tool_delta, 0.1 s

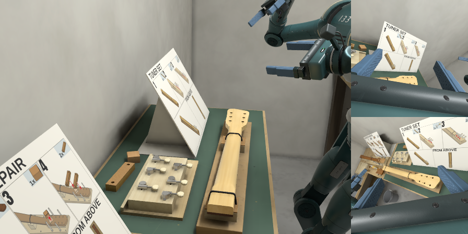R 300 138 1349, -67 50 -55, -36 43 83, 110. L 268 196 937, -74 10 67, 59 -38 71, 106. Base. Camera 533, 0 35 93, 100 1 0

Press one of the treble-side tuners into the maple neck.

R500500500 L492469516507490500464 B500500500
